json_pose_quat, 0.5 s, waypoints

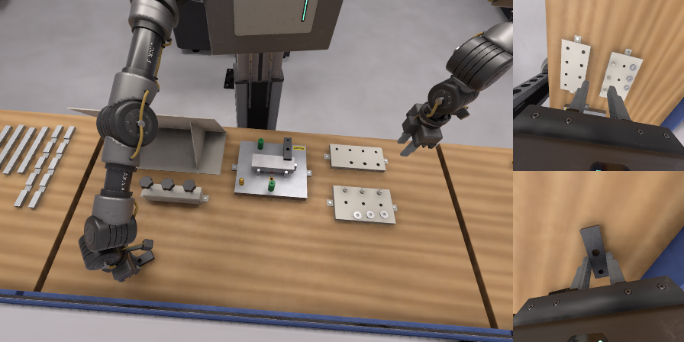R 635 -463 14, -1 1 -100, 91 42 0, 28. L 431 359 227, 0 0 -100, 98 -18 0, 34. Base. Camera 811 -139 857, -47 8 -88, 11 99 3
{"right": {"position": [0.635, -0.463, 0.014], "rotation": [0.004, -0.538, -0.843, -0.001], "gripper": 0.028}, "left": {"position": [0.431, 0.359, 0.227], "rotation": [0.001, 0.770, 0.639, -0.001], "gripper": 0.034}, "base": [0.000, 0.000, 0.000]}

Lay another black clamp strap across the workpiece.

{"right": {"position": [0.613, -0.420, 0.045], "rotation": [0.003, -0.482, -0.876, 0.001], "gripper": 0.000}, "left": {"position": [0.430, 0.359, 0.227], "rotation": [0.002, 0.769, 0.639, -0.002]}}
